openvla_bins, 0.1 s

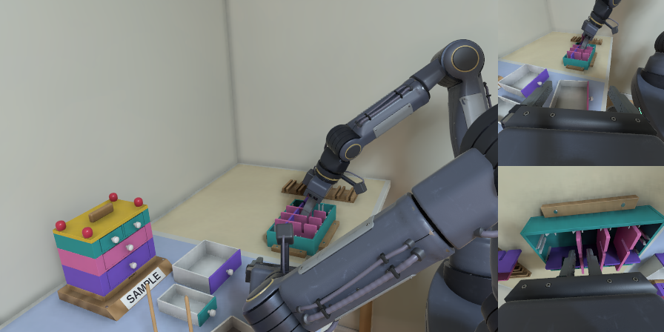R 154 123 1029, -33 80 50, -46 33 -83, 21. L 78 182 686, 19 1 98, 98 9 -19, 110. Base. Camera 530, -6 -94 -34

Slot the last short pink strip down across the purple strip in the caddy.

128 123 126 128 128 128 48 128 128 128 128 128 128 255 128 128 128
